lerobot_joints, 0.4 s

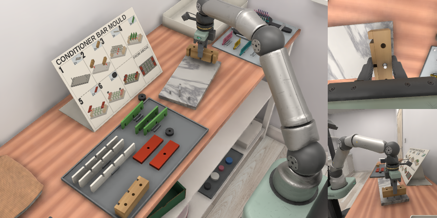R joints 27 41 1 64 -1 75 -38, 609 -284 74, 0 0 -100, 20 -98 0, 37. Torso joints 366. Camera -25 836 1062, 41 -55 -72, -80 -60 0
{"j1.pos": 27.2, "j2.pos": 41.3, "j3.pos": 1.2, "j4.pos": 64.2, "j5.pos": -0.8, "j6.pos": 74.6, "j7.pos": -37.7, "grip.pos": 34, "t1.pos": 366.0}

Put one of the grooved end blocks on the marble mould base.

{"j1.pos": 27.2, "j2.pos": 41.5, "j3.pos": 1.2, "j4.pos": 65.3, "j5.pos": -0.8, "j6.pos": 73.1, "j7.pos": -37.7, "grip.pos": 0, "t1.pos": 366.1}
